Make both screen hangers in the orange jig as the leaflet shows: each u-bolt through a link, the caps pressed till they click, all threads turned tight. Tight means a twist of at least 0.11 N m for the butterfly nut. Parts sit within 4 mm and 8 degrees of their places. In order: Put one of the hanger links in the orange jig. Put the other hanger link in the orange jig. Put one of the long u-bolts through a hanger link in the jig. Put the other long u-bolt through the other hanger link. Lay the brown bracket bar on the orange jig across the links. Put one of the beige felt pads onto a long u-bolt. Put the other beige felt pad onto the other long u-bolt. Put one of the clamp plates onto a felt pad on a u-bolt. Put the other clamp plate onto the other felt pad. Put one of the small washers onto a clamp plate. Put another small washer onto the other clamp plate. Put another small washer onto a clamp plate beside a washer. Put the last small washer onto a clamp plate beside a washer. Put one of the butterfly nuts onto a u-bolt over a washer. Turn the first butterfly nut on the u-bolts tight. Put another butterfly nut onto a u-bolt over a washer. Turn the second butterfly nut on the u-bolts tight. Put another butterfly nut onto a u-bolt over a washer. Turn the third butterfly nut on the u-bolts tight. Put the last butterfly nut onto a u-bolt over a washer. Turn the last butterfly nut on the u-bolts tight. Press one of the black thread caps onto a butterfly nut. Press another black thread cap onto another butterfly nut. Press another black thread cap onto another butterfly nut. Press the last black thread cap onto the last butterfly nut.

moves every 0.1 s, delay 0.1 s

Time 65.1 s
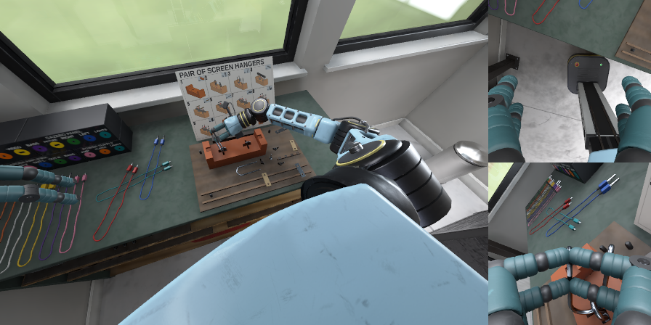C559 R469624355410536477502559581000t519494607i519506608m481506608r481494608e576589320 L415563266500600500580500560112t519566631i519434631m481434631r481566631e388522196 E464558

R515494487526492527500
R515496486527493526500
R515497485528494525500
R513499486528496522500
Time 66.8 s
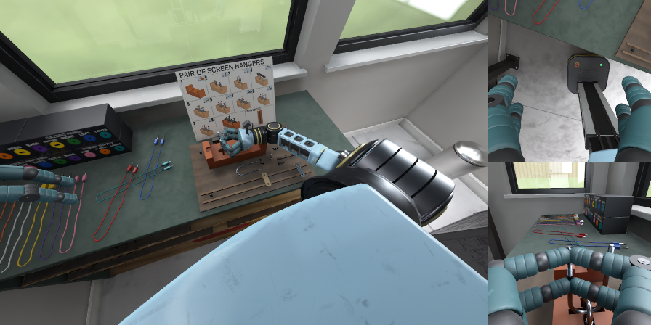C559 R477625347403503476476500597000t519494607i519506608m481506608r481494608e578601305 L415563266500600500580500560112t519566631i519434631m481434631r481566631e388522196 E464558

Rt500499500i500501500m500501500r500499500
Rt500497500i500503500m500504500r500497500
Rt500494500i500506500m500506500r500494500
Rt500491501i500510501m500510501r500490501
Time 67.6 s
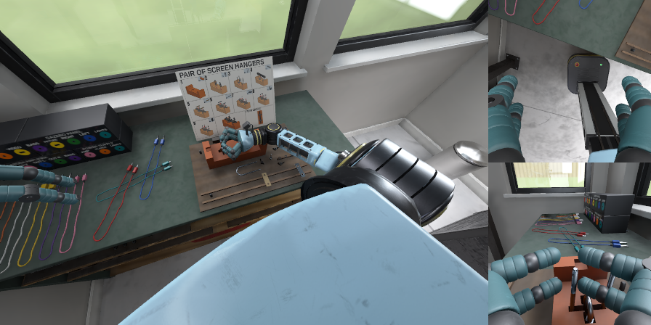C559 R476626347403503476476501597017t519484609i519516609m481517609r481484609e577602304 L415563266500600500580500560112t519566631i519434631m481434631r481566631e388522196 E464558

Ri500501500
R501500499
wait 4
R508496501
R516492503502500500500t500503500i500496500m500497500r500503500
R527486504507499499500t500503498i500495497m500495497r500505497
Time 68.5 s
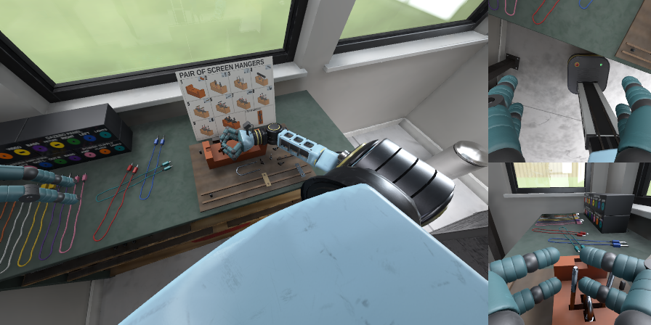C559 R478626348403504476476500597017t519484609i519517609m481517609r481484609e578601304 L415563266500600500580500560112t519566631i519434631m481434631r481566631e389522196 E464558

R534482504516497497500t500503500i500497500m500497500r500503500
R532481500532495494500t500504498i500494496m500493496r500506496
R526482495547491491500t500499501i500501501m500501501r500499501
R519485491557486490500t500503499i500495498m500495498r500505498e530467506
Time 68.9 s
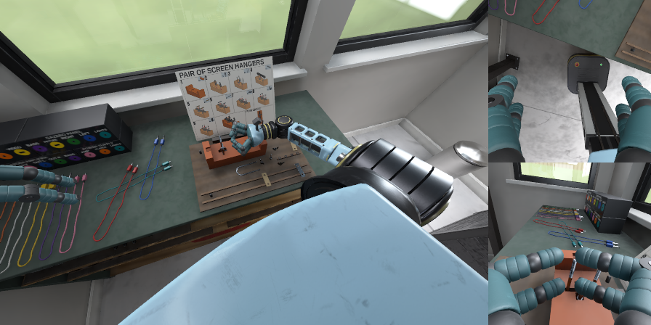C559 R488621348404515475472476593008t519488607i519511607m481511607r481489606e587595304 L415563266500600500580500560112t519566631i519434631m481434631r481566631e388522196 E464558

R516488489562481489500t500499501i500502502m500502502r500498502
R515492488562476488500t500500501r500498502
R515494488561472487500m500503502
R515496488559468487500t500499501
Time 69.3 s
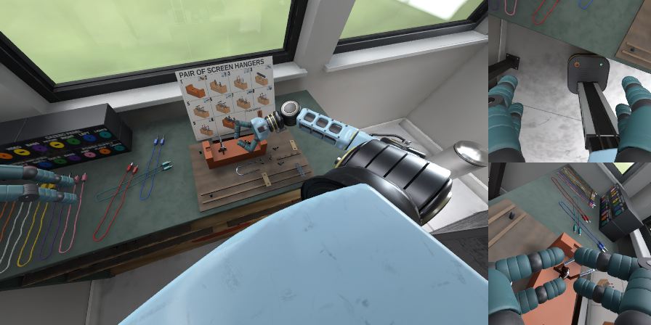C559 R493618345414544474449431551009t519487608i519513608m481512608r481487608e595584306 L415563266500600500580500560112t519566631i519434631m481434631r481566631e388522196 E464558

R515497488557465487500e511465513
R515498488555461486500e508464515
R514498488552457486500e505463517
R514502487548453485500
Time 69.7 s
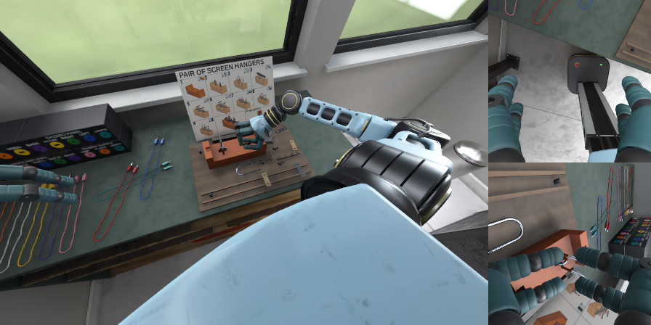C559 R497619342430568478433427491010t519487609i519513609m481513609r481487609e598576309 L415563266500600500580500559112t519566631i519434631m481434631r481566631e388522196 E464558

R514507487544450483500
R515517488539447482500
R516527489535444481500
R516537489530442480500
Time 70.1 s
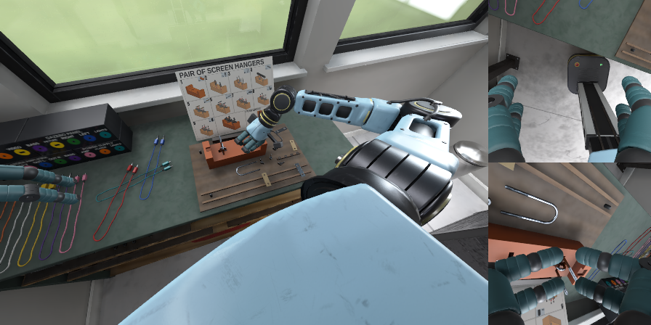C559 R503624339457589485451463422010t519487609i519513609m481513609r481487609e596567316 L415563266500600500580500560112t519566631i519434631m481434631r481566631e388522196 E464558

R515545488526441479500
R513548488523442479500
R512547488521445479500
R509540489517454482500
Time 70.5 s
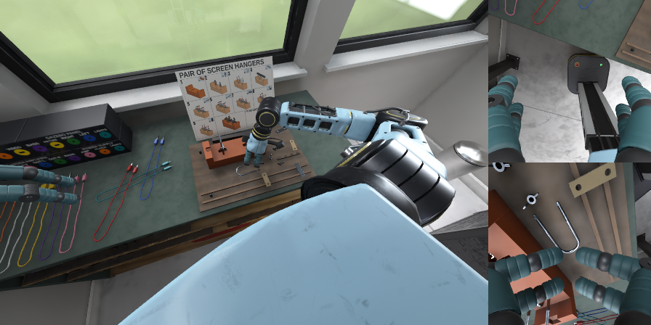C559 R507636336482598491497490401011t519487609i519513609m481513609r481487609e591575318 L415563266500600500580500560112t519566631i519434631m481434631r481566631e388522196 E464558

R507530491513465486500
R504519494508479492500
R503509496504489496500
hold
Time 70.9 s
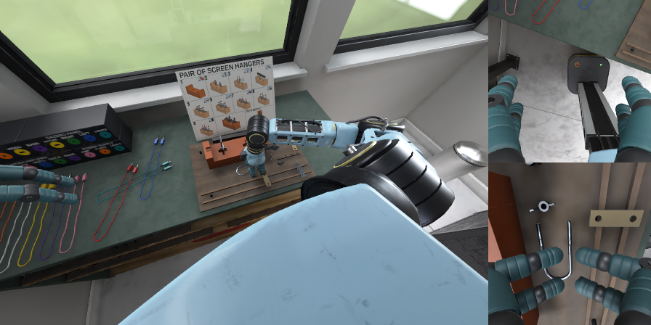C559 R510646334499600501534502406011t519487609i519513609m481513609r481487609e585582318 L415563266500600500580500559112t519566631i519434631m481434631r481566631e389522196 E464558

hold
R500500499
hold
R500501499
R499509499500501500500
R498517499
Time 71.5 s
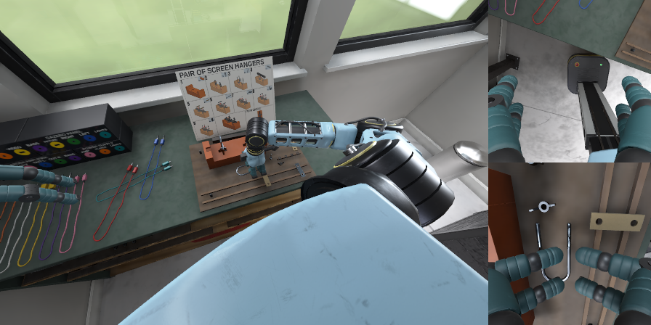C559 R510647334499600502535502406011t519487609i519513609m481513609r481486609e585583318 L415563266500600500580500560112t519566631i519434631m481434631r481566631e388522196 E464558

R498525499500502500500
R498527499
R499524499
R500518499
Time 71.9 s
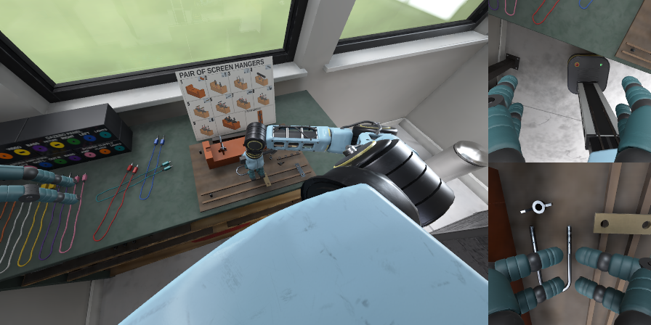C559 R509653334499600501533501406011t519487609i519513609m481513609r481486609e584585317 L415563266500600500580500560112t519566631i519434631m481434631r481566631e388522196 E464558

R500511499
hold
hold
hold
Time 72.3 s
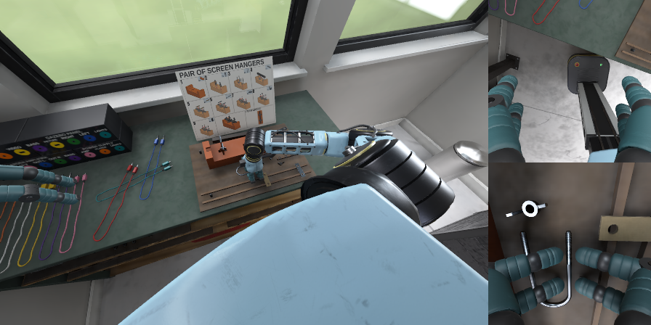C559 R509658334499600501533502406011t519487609i519513609m481513609r481486609e583587317 L415563266500600500580500559112t519566631i519434631m481434631r481566631e388522196 E464558

Rt500505500i500495500m500495500r500505500
hold
Rt500505500
Rt500505500i500495500m500495500r500505500
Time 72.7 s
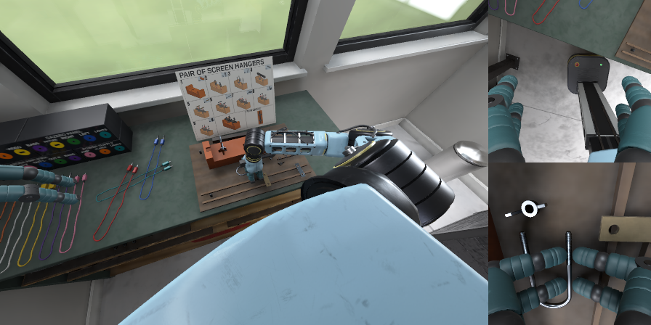C559 R509658334499600502533502406003t519491609i519510609m481510609r481490609e583587317 L415563266500600500580500560112t519566631i519434631m481434631r481566631e388522196 E464558

Rt500505500i500495500m500495500r500505500
Rt500501500i500499500m500499500r500501500
Rt500501498i500497497m500497497r500503497
hold
Rt500503498i500496497m500496497r500504497
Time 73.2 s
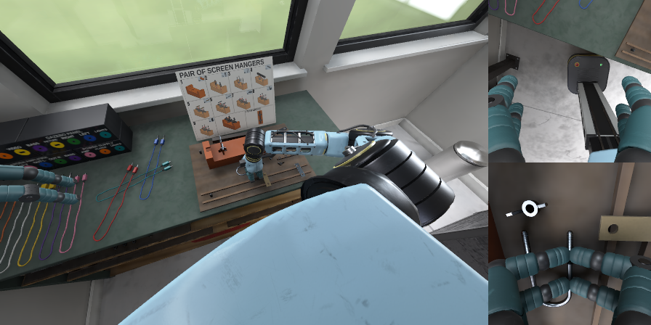C559 R509658334499600502533502406000t519494608i519506608m481506608r481493608e583587317 L415563266500600500580500560112t519566631i519434631m481434631r481566631e388522196 E464558

Rm500496498r500504498
Rt500503499i500496498
R500501499t500504498i500495497m500495497r500505497
R500502499i500494497m500494497r500506497
Ri500493496m500493496r500506496
hold
R501503499t500505497i500492495m500492495r500507495
hold
Rt500506496i500491494m500491494r500509494
hold
Rt500507495i500490493m500490493r500510493
hold
R500502499i500489492m500489492r500511492
R500500499t500508494i500489491m500488491r500511491
R499497499
R493496497500501500500i500488489m500487490r500512490
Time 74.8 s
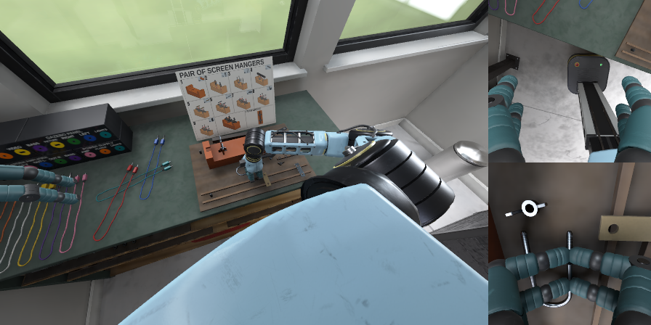C559 R509657334499600502533502406000t519494609i519506609m481506609r481494608e583587317 L415563266500600500580500560112t519566631i519434631m481434631r481566631e388522196 E464558

R488497494
R487499493t500509492i500487488m500486488r500513489
R488502494500501500500t500507494i500489491m500489491r500510492
R493503496t500503498i500496497m500497498r500502499
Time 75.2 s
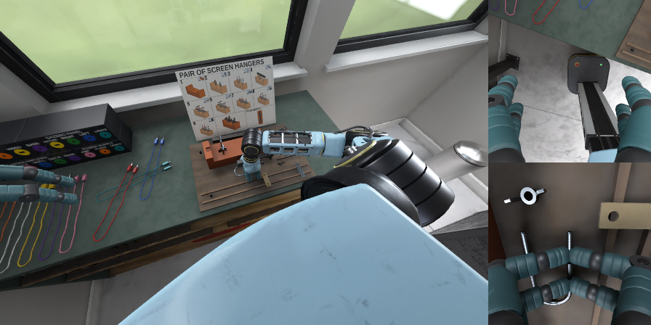C559 R506657333499600501532502405000t519494609i519506609m481506609r481495607e581589317 L415563266500600500580500559112t519566631i519434631m481434631r481566631e388522196 E464558

R496502498t500499500i500501500m500502501r500497502
Rt500497500i500504500m500504500r500494502
Rt500494500i500506500m500505500r500492503
Rt500492500i500507500m500506499r500490503
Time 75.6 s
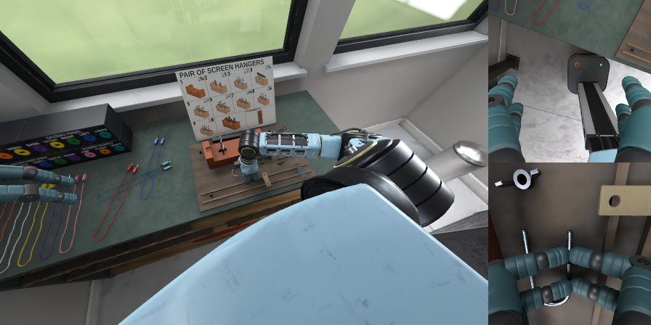C559 R504657332499600501531502405000t519492609i519508609m481509610r481494606e579591317 L415563266500600500580500560112t519566631i519434631m481434631r481566631e388522196 E464558

Rt500495500r500490503
Rm500503500r500495502
Rr500499500
Rr500501500
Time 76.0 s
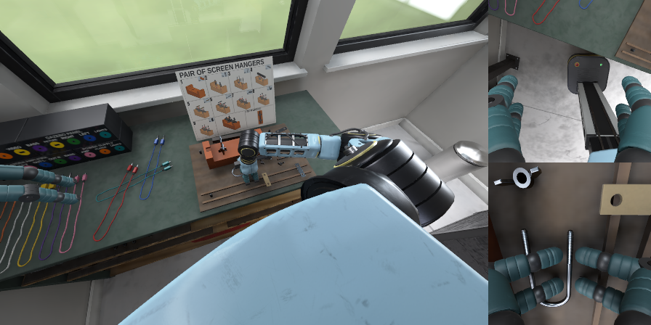C559 R504658332499600501531502405011t519486609i519514609m481514609r481485609e579591317 L415563266500600500580500559112t519566631i519434631m481434631r481566631e389522196 E464558

hold
hold
R506497501500501500500
R511496502499502499500
R512498502
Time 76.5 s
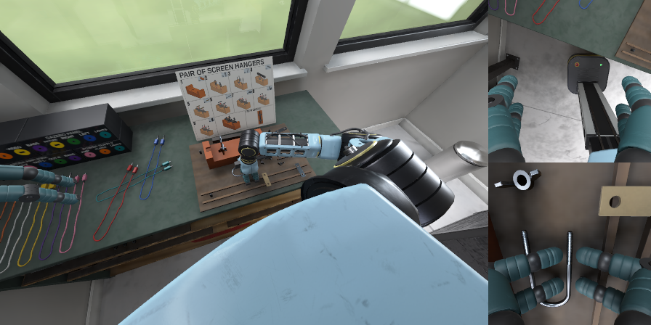C559 R506657332499600501531501405011t519486609i519514609m481514609r481486609e580590317 L415563266500600500580500560112t519566631i519434631m481434631r481566631e389522196 E464558

R509501502499502499500
hold
R502502500
hold
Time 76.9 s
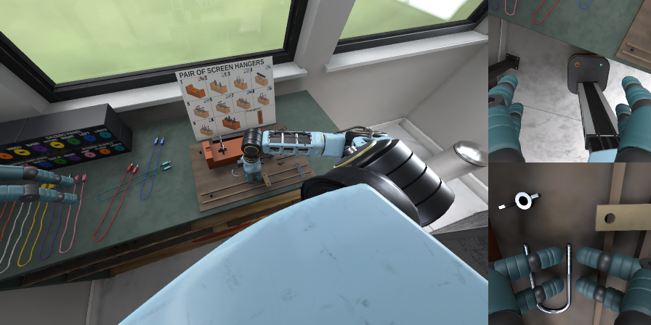C559 R508657333500600500529500404011t519486609i519514609m481514609r481486609e581589317 L415563266500600500580500560112t519566631i519434631m481434631r481566631e388522196 E464558

hold
Rt500505500i500495500m500495500r500505500
hold
Rt500505500m500495500r500505500
Rt500505500i500495500m500495500r500505500
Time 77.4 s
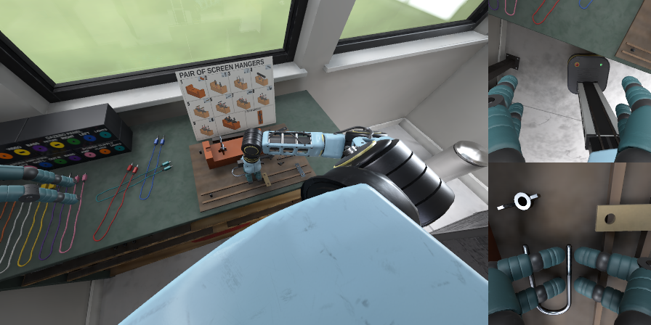C559 R508658333500600500529500404005t519490609i519511609m481511609r481489609e581589317 L415563266500600500580500559112t519566631i519434631m481434631r481566631e388522196 E464558

Rt500505500i500495500m500495500r500505500
Ri500495500m500495500r500505500
Rt500501498i500497497m500496497r500503497
hold
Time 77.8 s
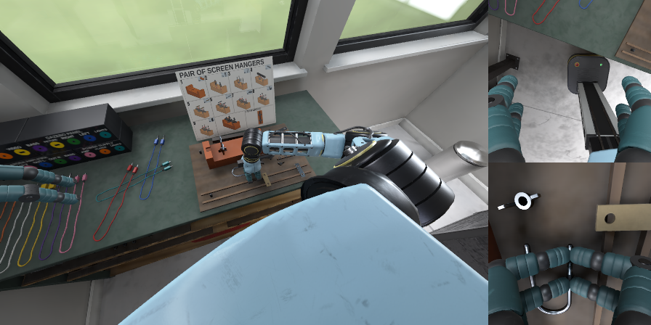C559 R508657333500600500529500404000t519494609i519507609m481507610r481493610e581589317 L415563266500600500580500560112t519566631i519434631m481434631r481566631e388522196 E464558

hold
Rt500501499
Rt500502499r500503498
Ri500497498m500497497r500504497
Rm500496497
Rt500503498i500496497m500495496r500505496
R501501499i500495497r500506496
Rt500504497i500494496m500494495
Rr500507495
R501502499i500493495m500493495
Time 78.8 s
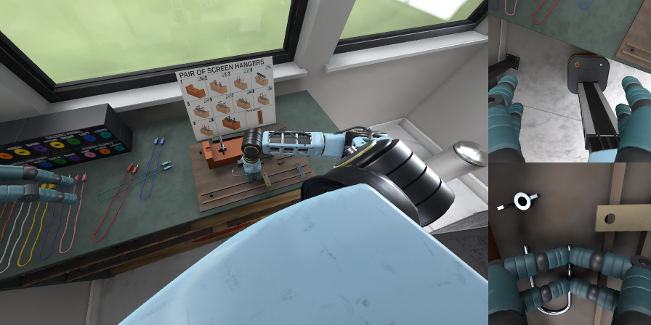C559 R508658333500600500529500404000t519494608i519506608m481506608r481493608e581589317 L415563266500600500580500560112t519566631i519434631m481434631r481566631e388522196 E464558

Rt500505496m500492494r500508494
Ri500492494
Rm500491493r500509493
hold
Rt500506495i500491492m500490492r500510492
hold
Rt500507494i500490491m500489491r500511491
R501499499
R501494499i500489490m500488490r500512490
R500484500500501501500
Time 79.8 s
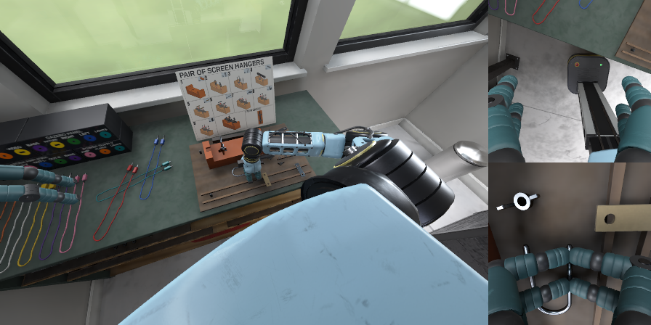C559 R508658333500600500529500404000t519494608i519506608m481506608r481493608e581589317 L415563266500600500580500560112t519566631i519434631m481434631r481566631e389522196 E464558

R499470502499503502500t500508493i500488489m500487489r500513489e504493503
R498454506498507504500
R497441511497513506500t500509492i500487488m500486487r500514487
R494435519492522510500
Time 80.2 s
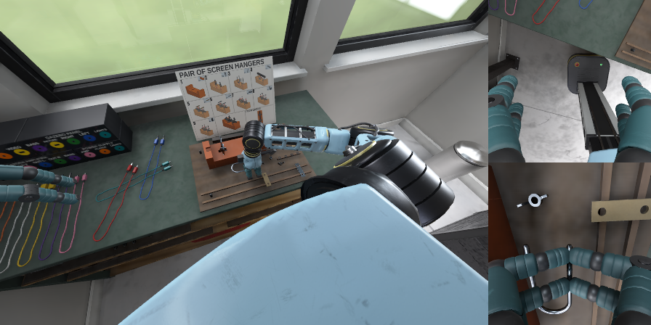C559 R507648334498600499525500403000t519494608i519506608m481506608r481493608e583586317 L415563266500600500580500559112t519566631i519434631m481434631r481566631e388522196 E464558

R490437530485533513500i500486487m500485486r500515486
R486449540477543516500
R484466547470550518500t500510491i500485486m500484485r500516485
R482482551465554520500
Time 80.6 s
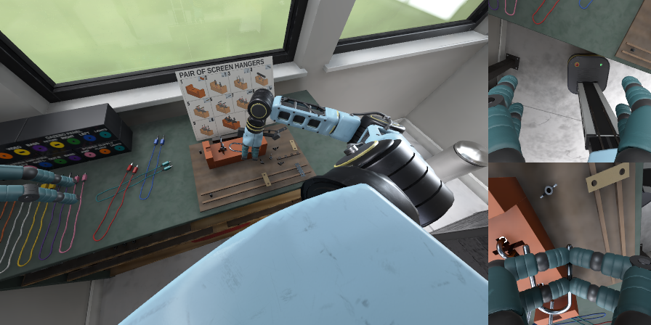C559 R503629345479596484485481403000t519494608i519506608m481506608r481494608e584581320 L415563266500600500580500560112t519566631i519434631m481434631r481566631e388522196 E464558

R482492553463556520500t500511490i500484485m500484484r500517484
R482498552463556519500
R483500550464554519500i500483484m500483483r500517483
R485501544468548516500
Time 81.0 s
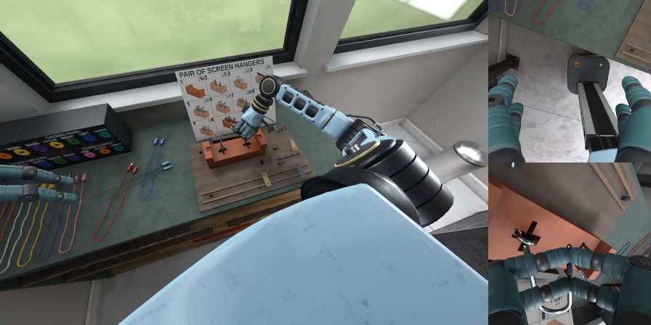C559 R496627360446579471445440442000t519494608i519506608m481506608r481494608e578587320 L415563266500600500580500560112t519566631i519434631m481434631r481566631e388522196 E464558

R488501535475538513500t500512489i500483482m500482481r500518481
R492501523483527509500
R495501512
hold
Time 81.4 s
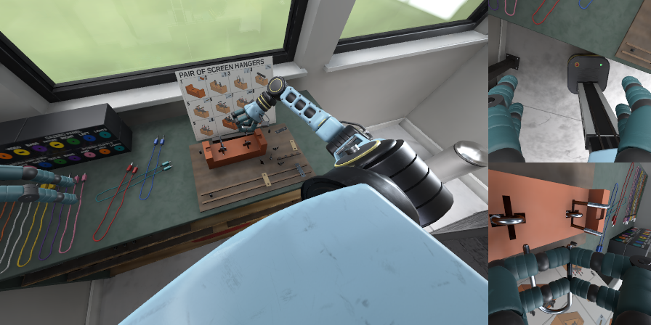C559 R493627369429565475439424476000t519494608i519506608m481506608r481494608e575591319 L415563266500600500580500560112t519566631i519434631m481434631r481566631e388522196 E464558

R499500501499503501500
hold
hold
hold
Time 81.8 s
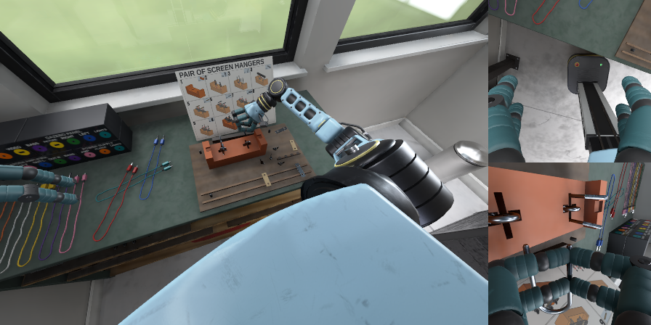C559 R492627371427564477439423481000t519494608i519506608m481506608r481494608e574592319 L415563266500600500580500560112t519566631i519434631m481434631r481566631e388522196 E464558

R501506496501500500500
R501514494
R503520490
R504521486
R505515483
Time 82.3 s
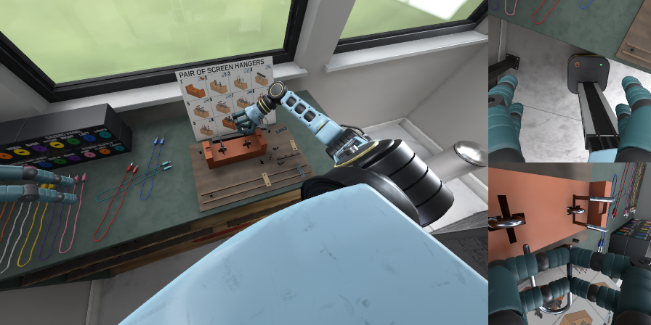C559 R493631369427564477439423480000t519494608i519506608m481506608r481494608e575593317 L415563266500600500580500559112t519566631i519434631m481434631r481566631e389522196 E464558

R506509480
R507503479
R507501478
R508500476
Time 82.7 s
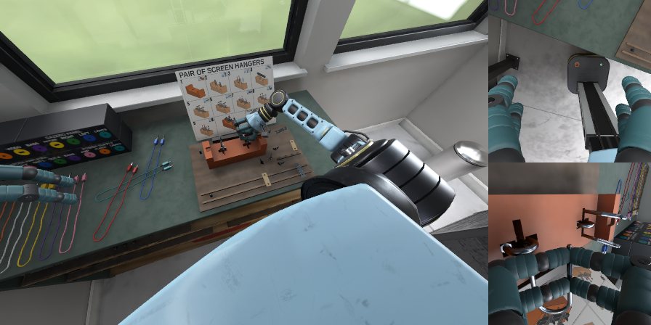C559 R494634364427564477439423480000t519494608i519506608m481506608r481494608e578594314 L415563266500600500580500560112t519566631i519434631m481434631r481566631e388522196 E464558

R508500473
R509499471
R509499470
R510499470
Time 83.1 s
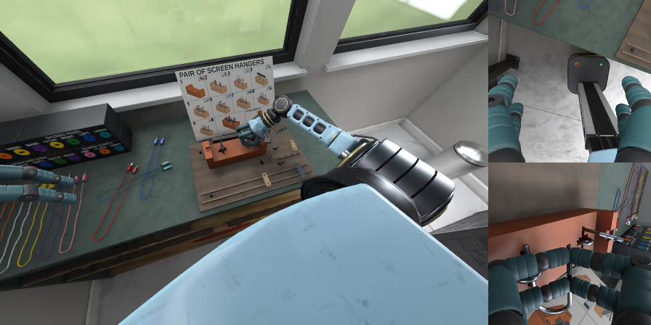C559 R497635355427564478439423480000t519494608i519506608m481506608r481494608e586593308 L415563266500600500580500560112t519566631i519434631m481434631r481566631e388522196 E464558

R509499471499501500500
R505496478494504500500
R501494487489508499500
R497490497482513499500
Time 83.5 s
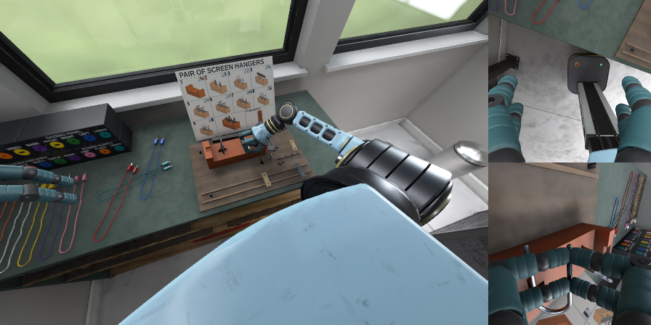C559 R499634348427564478438423482000t519494608i519506608m481506608r481494608e591591304 L415563266500600500580500560112t519566631i519434631m481434631r481566631e388522196 E464558

R494488503476516500500
R494486506472518502500
R495486508470518504500
R497485510469518506500
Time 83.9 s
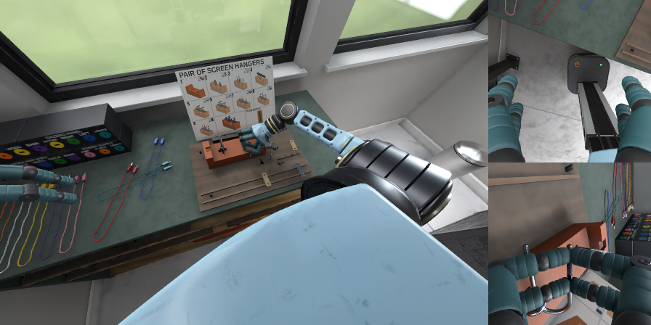C559 R498631348422558475438423514000t519494608i519506608m481506608r481494608e590592304 L415563266500600500580500559112t519566631i519434631m481434631r481566631e388522196 E464558

R500486512468516507500
R502487513468515509500
R503488514467513509500
R503489515467512509500
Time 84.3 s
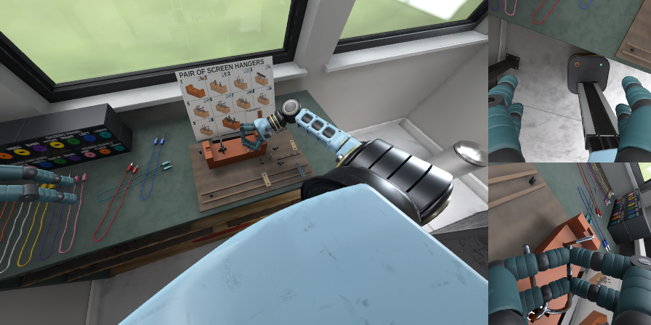C559 R497626352414543472449430549000t519494608i519506608m481506608r481494608e586595304 L415563266500600500580500559112t519566631i519434631m481434631r481566631e388522196 E464558

R504490515466510508500
R504492516465509507500
R505494517465508506500
R504496518465507505500
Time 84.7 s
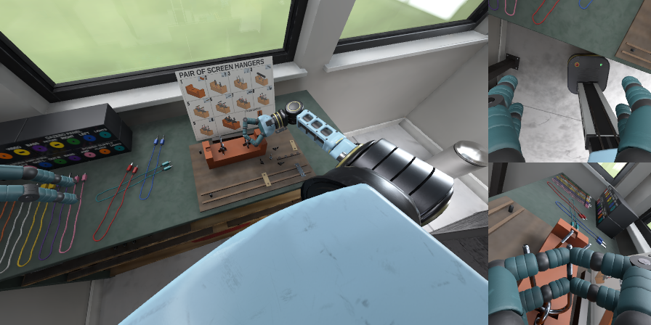C559 R498623357408524470461450577000t519494608i519506608m481506608r481494608e582597306 L415563266500600500580500560112t519566631i519434631m481434631r481566631e388522196 E464558

R504498517465506503500
R502500516467504502500
R502501514470503500500
R501502511476502499500
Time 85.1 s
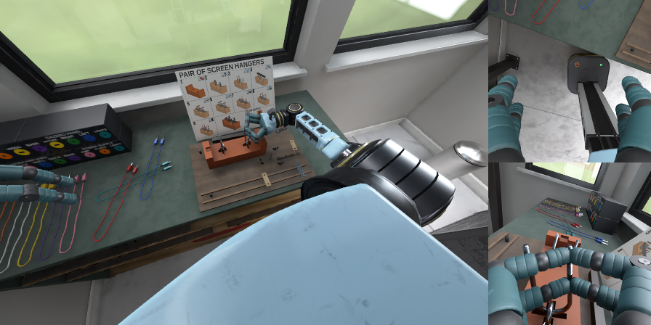C559 R499622363405509469468481593000t519494608i519506608m481506608r481494608e576598310 L415563266500600500580500560112t519566631i519434631m481434631r481566631e388522196 E464558

R500504507483501499500
R500506503490501499500
R500508501
hold
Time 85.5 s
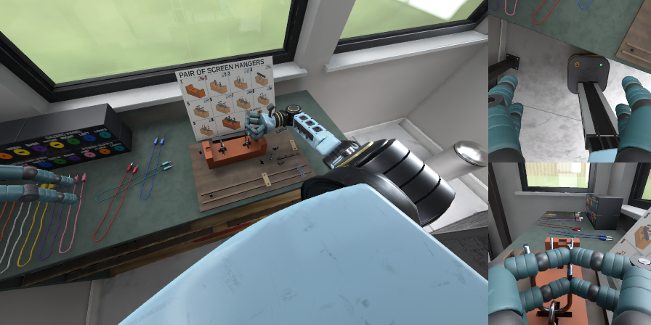C559 R499624365405504469469499595000t519494608i519506608m481506608r481494608e573599312 L415563266500600500580500559112t519566631i519434631m481434631r481566631e388522196 E464558

R500504499
hold
hold
hold
